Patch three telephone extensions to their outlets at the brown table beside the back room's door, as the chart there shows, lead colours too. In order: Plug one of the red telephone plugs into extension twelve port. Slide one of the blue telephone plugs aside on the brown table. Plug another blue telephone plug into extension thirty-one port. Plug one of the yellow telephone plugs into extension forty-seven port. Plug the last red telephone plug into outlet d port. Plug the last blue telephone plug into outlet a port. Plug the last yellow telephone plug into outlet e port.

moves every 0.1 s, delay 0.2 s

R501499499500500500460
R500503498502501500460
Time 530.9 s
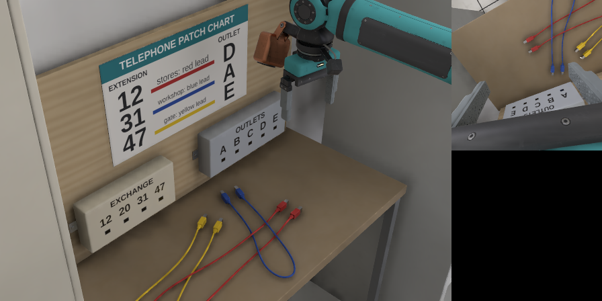C535 R547664519500600500418500443110

R498509497505504501460
R496518496510507502462
R494525495514510503500
R493532493517511503500
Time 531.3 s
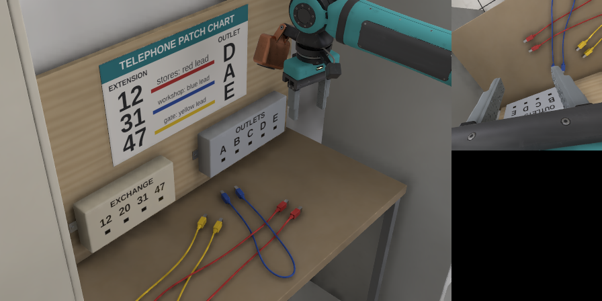C535 R546667519500600504416502446045

R492535492518513503500
R491537492519513504500
R491537493520513504500
R492537493520513505500
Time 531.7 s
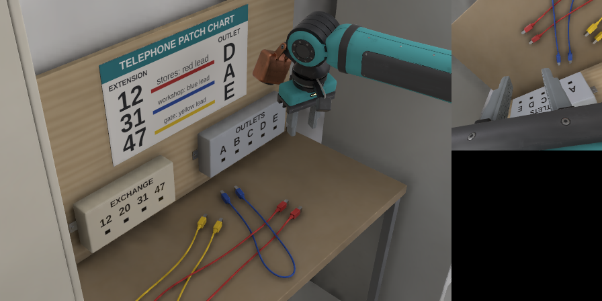C535 R544676517499598521410508457042

R492537493520512506500
R492537492520512506500
R492538492520511506500
R492539492520512506500
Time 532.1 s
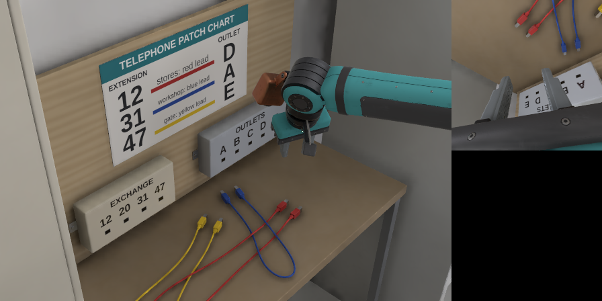C535 R541690515498589545404511475042

R493539492520512505500
R494538492520513505500
R495537492520513505500
R495534493519512506500
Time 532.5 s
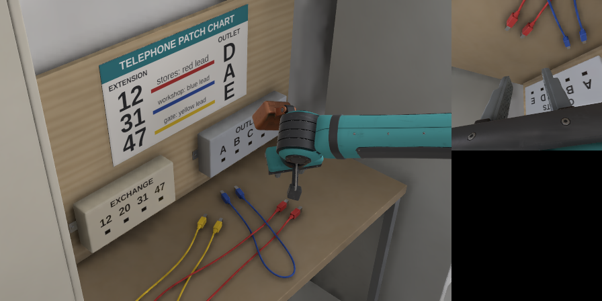C535 R538702513501579562401509489042

R496530494517510506500
R496527497514507506500
R498524501511505505500
R499518503507503503500
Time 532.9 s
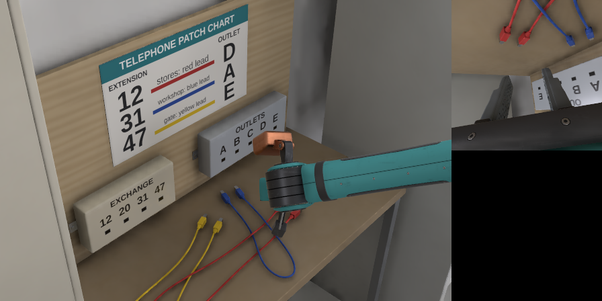C535 R536714510505563578400503504042

hold
hold
hold
hold
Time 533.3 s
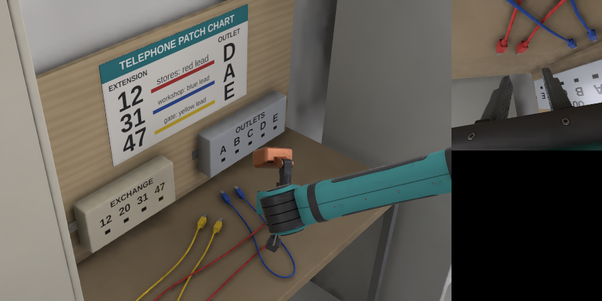C535 R535719511506558581400500507042

R501499500
hold
R502498500
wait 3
R501500501
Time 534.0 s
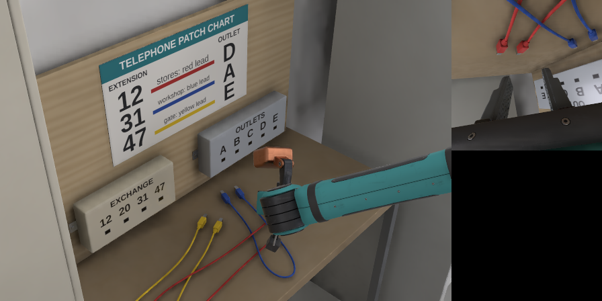C535 R536719511506558581400500507042

R502509508
R502519517500501500500
R503529526
R503534529
R504531527500501500500
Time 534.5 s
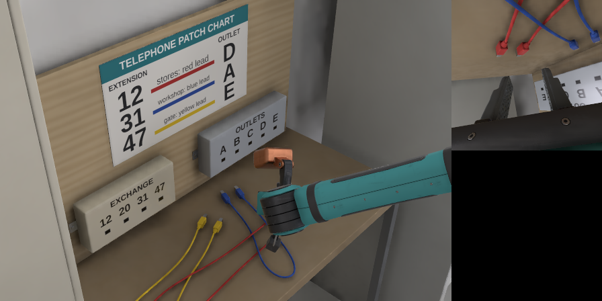C535 R536722514506558581400500508042

R503525522
R503517516
R502511510
hold
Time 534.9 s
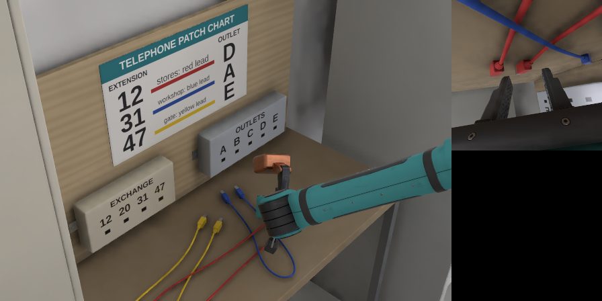C535 R536733523507558581400500509042

hold
hold
R501500500500500501460
R501500500500500501460
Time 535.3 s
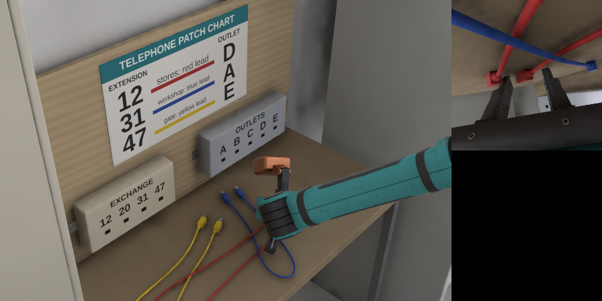C535 R537735525507558581400500509042

R501500500500500501464
hold
R501499500500500500500
hold
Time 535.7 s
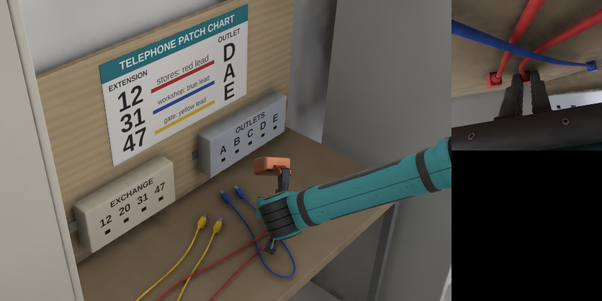C535 R537735525507558581400500509012

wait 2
R498489499499499502500
R494480497497498505500
R486477493493495509500
R480480490490493512500
